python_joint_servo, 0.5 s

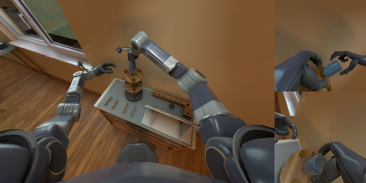R joints 4 77 -63 59 45 -73 32, 655 26 412, 0 0 -100, 96 28 0, 71, tips 15 3 125, 24 89 126, 6 89 126, -10 41 60, -22 40 55. L joints 28 53 -29 26 116 -81 -14, 639 171 379, -21 -98 0, -98 21 0, 44, tips 14 -17 124, 24 -76 125, 6 -76 126, -10 -41 66, -21 -39 59. Torso joints 771. Base. Head -1 55. Camera 108 0 841, 57 -1 -82, -2 -100 0
right.servo_j([0.068, 1.343, -1.100, 1.029, 0.777, -1.281, 0.559])
right.gripper.move(0.071)
right.move_thumb(0.015, 0.003, 0.125)
right.move_index(0.024, 0.089, 0.126)
right.move_middle(0.006, 0.089, 0.126)
right.move_ring(-0.010, 0.041, 0.060)
right.move_little(-0.022, 0.040, 0.055)
left.servo_j([0.485, 0.930, -0.505, 0.454, 2.022, -1.405, -0.237])
left.gripper.move(0.044)
left.move_thumb(0.014, -0.017, 0.124)
left.move_index(0.024, -0.076, 0.125)
left.move_middle(0.006, -0.076, 0.126)
left.move_ring(-0.010, -0.041, 0.066)
left.move_little(-0.021, -0.039, 0.059)
torso.move(0.771)
base.move(0.000, 0.000, 0.000)
head.move(-0.018, 0.958)

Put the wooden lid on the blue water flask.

right.servo_j([0.063, 1.369, -1.084, 1.025, 0.788, -1.305, 0.551])
right.gripper.move(0.070)
right.move_thumb(0.015, 0.004, 0.125)
right.move_ring(-0.010, 0.040, 0.066)
right.move_little(-0.021, 0.039, 0.060)
left.move_thumb(0.015, -0.018, 0.124)
head.move(-0.017, 0.958)
